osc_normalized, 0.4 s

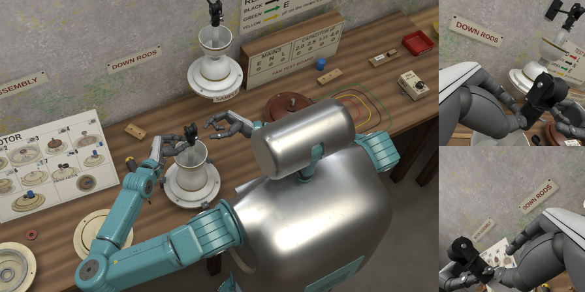R 412 48 1152, -5 100 3, 99 4 10, 12, tips 15 27 124, 15 66 125, 6 43 75. L 408 140 1156, 0 -94 -35, -100 0 1, 0, tips 15 -37 124, 16 -56 125, 7 -45 62. Base. Camera -373 444 2452, 47 -26 -84, -46 -89 1

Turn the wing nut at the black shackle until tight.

[0.000, 0.000, 0.000, 0.000, 0.000, 0.000, 0.74, 0.000, 0.000, 0.000, 0.000, 0.000, 0.000, 0.000, 0.000, 0.000, 0.006, 0.011, -0.001, -0.003, -0.002, 0.075, 1.00, 0.000, 0.000, 0.000, 0.000, 0.000, 0.000, 0.000, 0.000, 0.000, 0.000, 0.000, 0.000]
